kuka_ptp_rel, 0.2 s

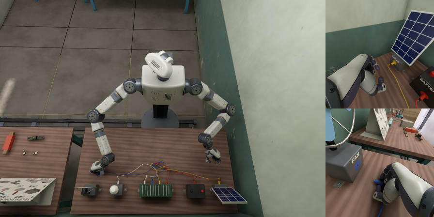R joints 47 52 -68 76 22 -75 142, 615 -497 -2, 45 -4 -89, -10 -99 0, 12, tips 18 28 107, 17 66 108, 6 44 73, -10 40 66, -22 40 58. L joints 28 57 -38 119 13 -94 130, 554 367 147, 56 -12 -82, -20 -98 0, 11, tips 17 -28 106, 18 -66 108, 7 -43 74, -10 -40 66, -22 -39 59. Torso joints 720. Base. Camera 735 -45 1518, -41 3 -91, 1 100 4

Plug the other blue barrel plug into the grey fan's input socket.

R: PTP_REL {A1 0.04, A2 -0.66, A3 0.23, A4 -0.47, A5 -0.21, A6 -1.34, A7 1.20}
R: GRIP(11.7)
R: SET_little({little_x 0.0, little_y -0.5, little_z 1.0})
L: GRIP(11.8)
